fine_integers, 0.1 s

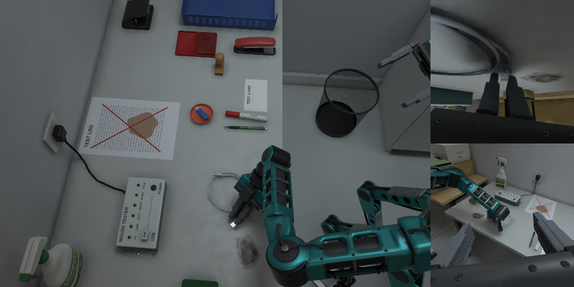R 332 27 375, 28 90 -32, 95 -21 25, 94. L 398 428 25, -11 71 -70, -99 0 15, 15. Camera 211 675 1096, 34 -29 -89, -65 -76 1
33240,2748,37492,-15642,-15156,-13749,9400,39763,42771,2531,-17505,18522,8773,1495

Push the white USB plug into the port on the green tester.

33272,2747,37465,-15644,-15155,-13741,9400,39618,42923,2508,-17899,18919,10251,1498
